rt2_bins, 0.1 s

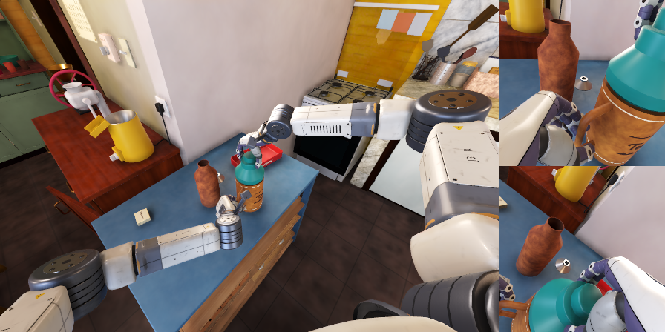R 620 -221 1003, 0 0 -100, 90 44 0, 56, tips 14 11 124, 23 83 126, 7 82 125, -10 43 56, -22 42 51. L 554 -155 862, 34 -62 -71, -88 -48 0, 18, tips 15 -31 124, 21 -63 125, 4 -64 126, -12 -64 122, -28 -66 110. Base. Head -21 43. Camera 126 -29 1470, 69 -26 -68, -36 -93 0

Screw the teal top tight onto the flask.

0 128 128 128 128 128 99 146 128 128 128 128 128 128 128 128 128 128 128 128 128 128 128 128 128 128 128 128 128 208 128 128 128 128 128 128 128 128 128 128 128 128 128 128 128 128 128 128 128 128
